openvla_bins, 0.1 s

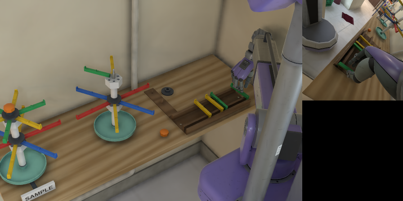R 398 -57 1934, 10 67 73, -78 51 -35, 17, tips 15 31 122, 24 63 123, 7 63 123, -9 32 78, -18 32 70. Base. Camera 1297, 3 -75 -66

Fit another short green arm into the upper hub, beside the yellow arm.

128 131 130 128 128 128 48 128 128 128 128 128 128 128 128 128 128 128 128 128 128 128 128 128 128
